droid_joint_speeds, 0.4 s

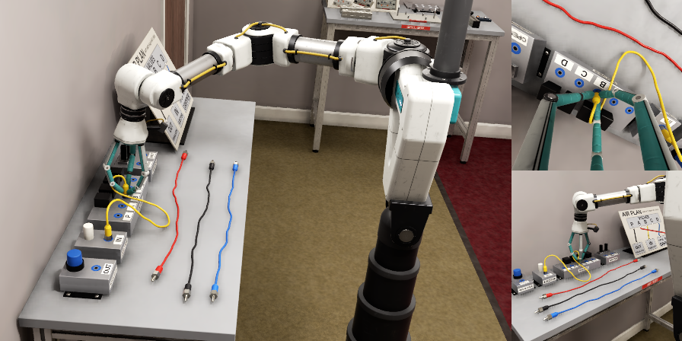R joints 88 28 -96 86 82 -78 -34, 684 -105 68, 11 1 -99, -6 100 0, 10, tips 0 -12 198, 9 6 198, -10 6 199. Torso joints 389. Base. Camera 284 1251 894, 5 -88 -47, -99 -9 7

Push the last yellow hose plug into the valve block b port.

[0.00, 0.00, 0.00, 0.00, 0.00, 0.00, 0.00, 0.79, 0.000, -0.035, 0.006, 0.041, 0.023, 0.009, -0.046, 0.028, 0.010, 0.000, 0.001, 0.000, 0.000]
